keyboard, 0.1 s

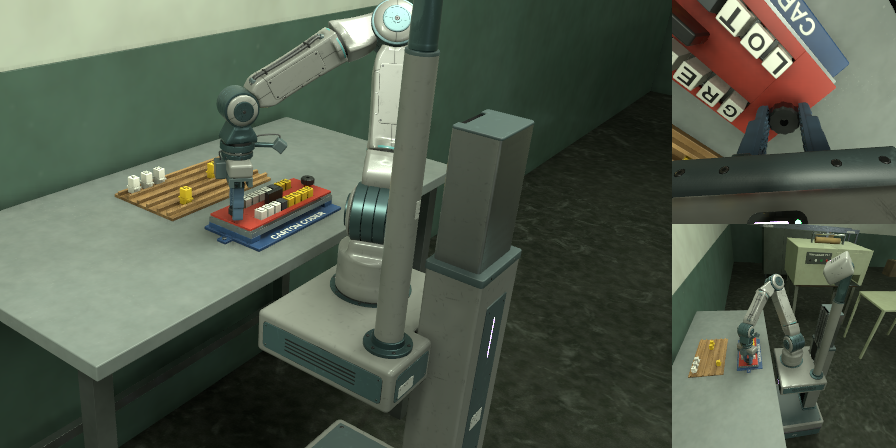R -163 664 1432, 0 100 -1, 27 -1 -96, 29. Base. Camera 723, 3 43 90, 100 -7 0

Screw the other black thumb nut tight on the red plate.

> e12 x6
